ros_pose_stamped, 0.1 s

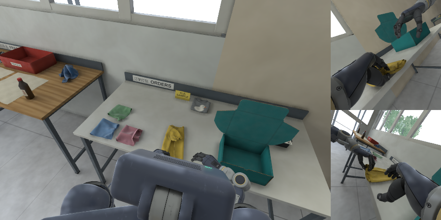R 448 -141 92, 29 48 -83, 60 59 54, 65, tips 15 6 125, 21 87 126, 4 87 125, -13 87 122, -27 89 109. L 498 25 22, 33 -59 -74, -50 55 -67, 3, tips 16 -39 123, 21 -55 124, 4 -57 125, -12 -54 122, -28 -56 109. Base. Camera -62 0 923, 75 7 -66, 13 -99 4
right_pose: {position: {x: 0.4476, y: -0.1415, z: 0.0918}, orientation: {x: 0.350, y: 0.891, z: 0.286, w: 0.048}}
right_gripper: {position: 0.0653}
right_thumb: {thumb_x: 0.0149, thumb_y: 0.0064, thumb_z: 0.1246}
right_index: {index_x: 0.0208, index_y: 0.0868, index_z: 0.1257}
right_middle: {middle_x: 0.0038, middle_y: 0.0866, middle_z: 0.1253}
right_ring: {ring_x: -0.0125, ring_y: 0.0870, ring_z: 0.1219}
right_little: {little_x: -0.0274, little_y: 0.0894, little_z: 0.1091}
left_pose: {position: {x: 0.4981, y: 0.0249, z: 0.0224}, orientation: {x: -0.309, y: 0.879, z: -0.356, w: 0.064}}
left_gripper: {position: 0.0025}
left_thumb: {thumb_x: 0.0158, thumb_y: -0.0387, thumb_z: 0.1225}
left_index: {index_x: 0.0211, index_y: -0.0552, index_z: 0.1243}
left_middle: {middle_x: 0.0037, middle_y: -0.0572, middle_z: 0.1247}
left_ring: {ring_x: -0.0122, ring_y: -0.0537, ring_z: 0.1216}
left_little: {little_x: -0.0279, little_y: -0.0557, little_z: 0.1091}
base: {forward: 0.0000, left: 0.0000, turn_left: 0.000}

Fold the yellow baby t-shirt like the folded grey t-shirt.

right_pose: {position: {x: 0.4477, y: -0.1413, z: 0.0918}, orientation: {x: 0.350, y: 0.891, z: 0.287, w: 0.049}}
right_gripper: {position: 0.0652}
right_thumb: {thumb_x: 0.0149, thumb_y: 0.0065, thumb_z: 0.1246}
right_index: {index_x: 0.0208, index_y: 0.0869, index_z: 0.1257}
right_middle: {middle_x: 0.0038, middle_y: 0.0868, middle_z: 0.1253}
right_ring: {ring_x: -0.0125, ring_y: 0.0872, ring_z: 0.1219}
left_pose: {position: {x: 0.4972, y: 0.0261, z: 0.0205}, orientation: {x: -0.310, y: 0.879, z: -0.358, w: 0.063}}
left_gripper: {position: 0.0000}
left_thumb: {thumb_x: 0.0158, thumb_y: -0.0403, thumb_z: 0.1220}
left_index: {index_x: 0.0211, index_y: -0.0533, index_z: 0.1241}
left_middle: {middle_x: 0.0037, middle_y: -0.0567, middle_z: 0.1246}
left_ring: {ring_x: -0.0122, ring_y: -0.0534, ring_z: 0.1215}
left_little: {little_x: -0.0280, little_y: -0.0555, little_z: 0.1091}
